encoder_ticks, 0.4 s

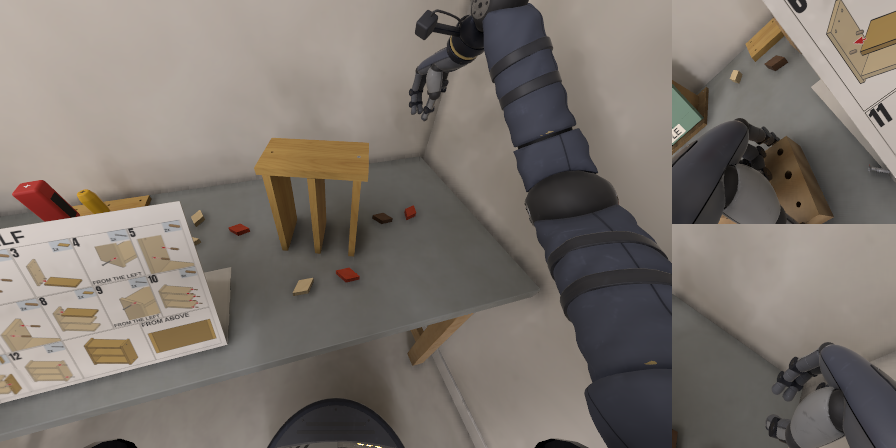R joints 83 20 -35 64 46 -95 9, 703 -199 300, 0 0 -100, 97 24 0, 21, tips 15 29 124, 23 64 126, 6 65 125, -10 40 66, -22 39 60. L joints 84 122 -106 82 125 -40 -46, 221 731 28, 0 -1 -100, -98 -22 0, 71, tips 16 12 123, 16 -106 124, 6 -43 74, -10 -40 66, -21 -39 58. Torso joints 639. Base. Head 0 47. Camera 130 0 530, 68 0 -73, 0 -100 0
2995,2280,1652,2776,2574,965,2149,21,15,29,124,23,64,126,6,65,125,-10,40,66,-22,39,60,3004,3435,839,2978,3465,1597,1524,71,16,12,123,16,-106,124,6,-43,74,-10,-40,66,-21,-39,58,639,0,0,2048,2048,2583

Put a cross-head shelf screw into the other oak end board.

2995,2281,1652,2776,2574,965,2149,21,15,29,124,24,64,126,6,64,125,-10,40,66,-21,39,60,2994,3439,857,2983,3461,1588,1532,71,16,11,123,16,-106,124,6,-43,75,-10,-40,66,-21,-40,60,639,0,0,2048,2047,2583
